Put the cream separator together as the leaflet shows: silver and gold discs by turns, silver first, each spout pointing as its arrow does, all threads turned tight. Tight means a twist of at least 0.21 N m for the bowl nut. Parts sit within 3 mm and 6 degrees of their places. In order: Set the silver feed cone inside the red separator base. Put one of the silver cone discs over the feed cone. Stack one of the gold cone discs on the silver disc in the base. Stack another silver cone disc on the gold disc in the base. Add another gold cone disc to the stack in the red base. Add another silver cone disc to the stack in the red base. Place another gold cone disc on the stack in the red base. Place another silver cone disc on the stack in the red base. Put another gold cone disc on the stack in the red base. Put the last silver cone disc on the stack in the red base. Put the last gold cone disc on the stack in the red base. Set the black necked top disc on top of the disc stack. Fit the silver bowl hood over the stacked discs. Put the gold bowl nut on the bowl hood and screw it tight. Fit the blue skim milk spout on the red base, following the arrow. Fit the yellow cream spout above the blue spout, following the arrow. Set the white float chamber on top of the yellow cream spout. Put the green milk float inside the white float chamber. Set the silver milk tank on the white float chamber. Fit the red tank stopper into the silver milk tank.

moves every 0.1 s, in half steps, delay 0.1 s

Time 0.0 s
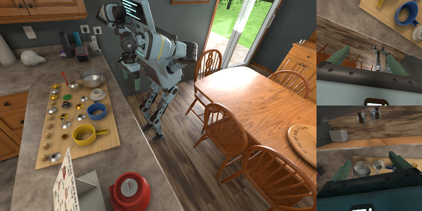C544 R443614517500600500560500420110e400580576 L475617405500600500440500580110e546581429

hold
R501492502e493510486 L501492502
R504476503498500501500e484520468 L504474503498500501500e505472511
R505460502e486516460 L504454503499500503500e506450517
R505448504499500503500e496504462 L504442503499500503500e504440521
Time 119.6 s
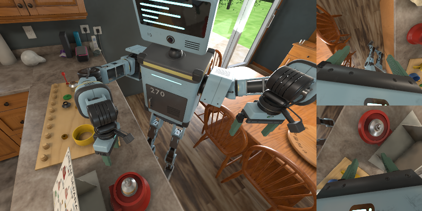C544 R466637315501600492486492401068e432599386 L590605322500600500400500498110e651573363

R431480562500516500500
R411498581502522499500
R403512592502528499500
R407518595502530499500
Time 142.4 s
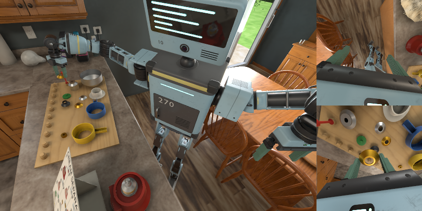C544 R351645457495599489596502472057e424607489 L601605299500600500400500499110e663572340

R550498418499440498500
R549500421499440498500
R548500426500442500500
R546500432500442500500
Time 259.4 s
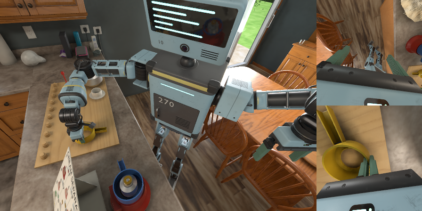C544 R407689362500600500529500404005e404615436 L601605299500600500400500499110e663572340

R499470498
R510442488500504500500
R528418472500510500500
R545406452500518500500
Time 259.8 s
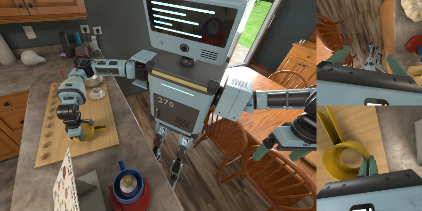C544 R409680361500600500526500404004e404613436 L601605300500600500400500499110e663572340

R558406439500528500500
R565412429502536499500e511460420
R569418424502542499500e518456412
R573424422500550500500e526460410
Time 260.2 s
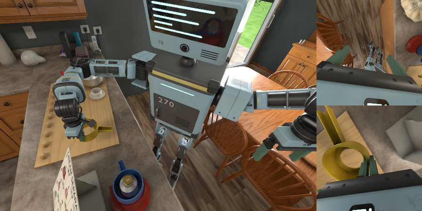C544 R421660346500600500504500400004e405606424 L601605299500600500400500499110e663572340

R574432421500554500500e532462409
R573440420500556500500
R573452420500558500500
R575456419498560501500
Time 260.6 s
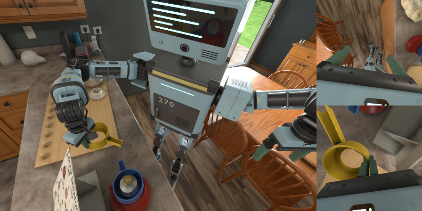C544 R436646329499600501464500407004e412598403 L601605299500600500400500499110e663572340

R575462419498560501500
R579468417498558501500
R581476412500558500500
R582486411500552500500
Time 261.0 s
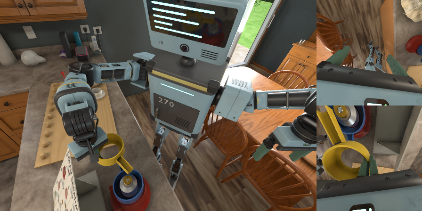C544 R453638310498600501427499432004e425592384 L601605299500600500400500499110e663572340

R580494414500544500500
R562506432498532501500
R535516459498518501500
R515518481
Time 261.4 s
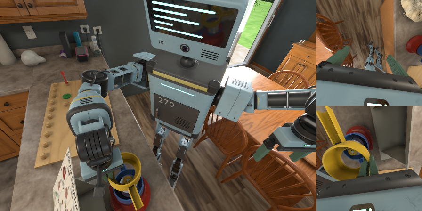C544 R467638294498600502411499455004e445591366 L601605299500600500400500499110e663572340

R504512491499502498500
hold
hold
R501500502500500500500
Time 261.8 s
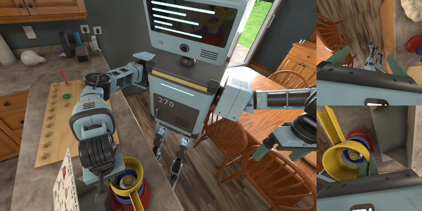C544 R469640292499600501409499458004e448593364 L601605299500600500400500499110e663572340

hold
hold
hold
R499508503502502499500
R500518504501506497500
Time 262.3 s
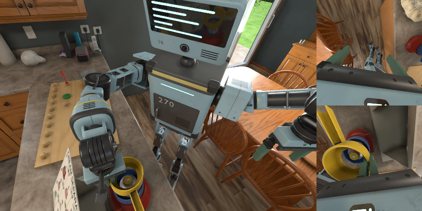C544 R469640292499600501409499458004e448593364 L601605299500600500400500499110e663572340

R499532503
R498540501
R500546500e497516499
R502546499e497516499
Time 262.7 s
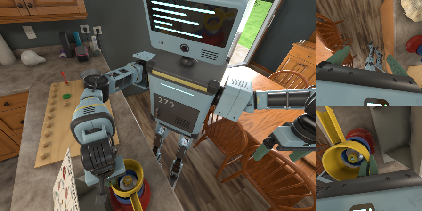C544 R469645292500600501408500460004e446596364 L601605299500600500400500499110e663572340

R502536499
R500528500
R498510501
hold
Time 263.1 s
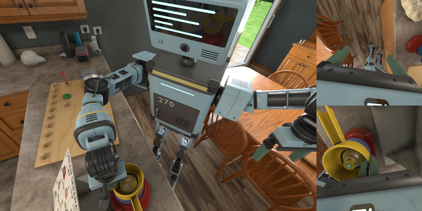C544 R469655292500600501408500460004e445599364 L601605299500600500400500499110e663572340

hold
hold
R500502500500500500510
hold
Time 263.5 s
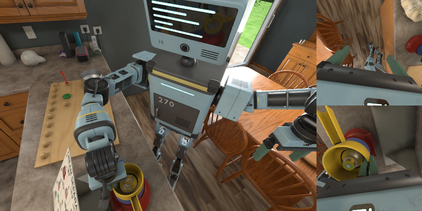C544 R469655292500600502408500460006e445599364 L601605299500600500400500499110e663572340

hold
hold
R500486500
R500468500
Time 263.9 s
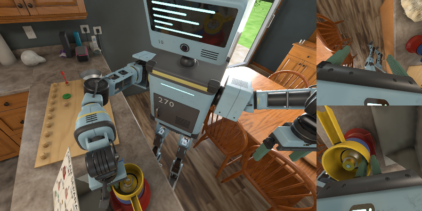C544 R469655293500600502408500460014e445599364 L601605299500600500400500499110e663572340

R496442502
R491420505
R471412517
R440424535500502500500
